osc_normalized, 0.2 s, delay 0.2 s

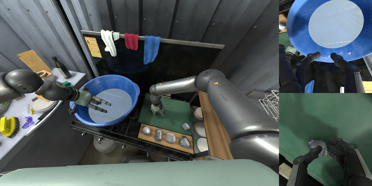R 536 -181 730, 9 -23 -97, -38 89 -25, 18, tips 0 -18 145, 23 17 147, 0 17 147, -23 18 146. L 475 253 1005, 41 -28 -87, 57 82 1, 27, tips 0 23 145, 23 -102 129, 0 -21 146, -23 -103 129. Base. Head -2 50. Camera 132 -1 1478, 64 -2 -77, -3 -100 0

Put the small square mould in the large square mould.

[-0.001, 0.006, -0.008, -0.033, -0.019, 0.000, 0.85, 0.000, 0.034, -0.015, 0.000, -0.020, -0.004, 0.000, -0.013, -0.004, 0.000, -0.015, -0.009, 0.000, 0.000, 0.000, 0.000, 0.000, 0.000, 0.57, 0.000, 0.000, 0.000, 0.000, 0.000, 0.000, 0.000, 0.000, 0.000, 0.000, 0.000, 0.000, 0.000, 0.000, 0.000, 0.000, 0.000]
